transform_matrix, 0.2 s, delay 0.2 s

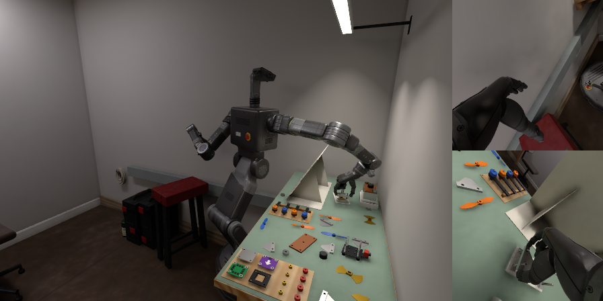R 195 -509 909, 8 7 -99, -66 75 0, 38, tips 14 10 124, 15 81 125, 6 44 67, -10 42 59, -21 41 53. L -100 491 954, 0 0 -100, -100 0 0, 96, tips 15 12 123, 21 -106 124, 4 -106 125, -13 -107 122, -28 -104 102. Base. Camera -978 -1172 1463, 52 81 -25, 84 -54 0
right matrix: -0.750 -0.657 0.078 0.195 -0.653 0.754 0.067 -0.509 -0.103 -0.001 -0.995 0.909; gripper: 0.038; thumb: 0.014 0.010 0.124; index: 0.015 0.081 0.125; middle: 0.006 0.044 0.067; ring: -0.010 0.042 0.059; little: -0.021 0.041 0.053
left matrix: 0.001 -1.000 0.000 -0.100 -1.000 -0.001 -0.001 0.491 0.001 0.000 -1.000 0.954; gripper: 0.096; thumb: 0.015 0.012 0.123; index: 0.021 -0.106 0.124; middle: 0.004 -0.106 0.125; ring: -0.013 -0.107 0.122; little: -0.028 -0.104 0.102
base: 0.000 0.000 0.000

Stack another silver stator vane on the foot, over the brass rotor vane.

right matrix: -0.755 -0.656 0.001 0.195 -0.656 0.755 0.000 -0.508 -0.001 -0.001 -1.000 0.889; gripper: 0.023; thumb: 0.014 0.015 0.124; index: 0.016 0.076 0.126; ring: -0.010 0.042 0.058
